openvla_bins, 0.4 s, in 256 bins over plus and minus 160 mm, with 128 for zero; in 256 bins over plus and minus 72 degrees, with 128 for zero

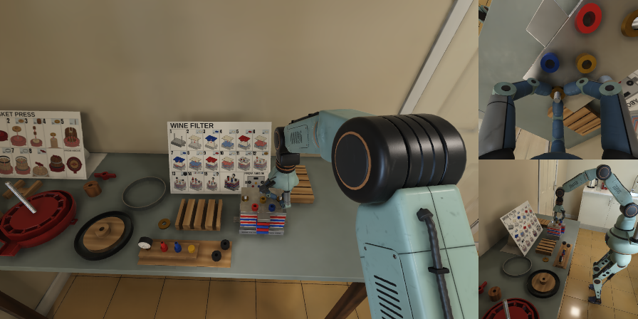R 140 139 767, 0 77 63, -17 -62 76, 22, tips 0 -20 132, 16 9 132, -17 9 132. Base. Head 1 40. Camera 1567, 0 -77 -64

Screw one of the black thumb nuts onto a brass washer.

128 128 128 128 128 128 56 128 126 128 129 129 128 127 129 128 128 128 128 128 128
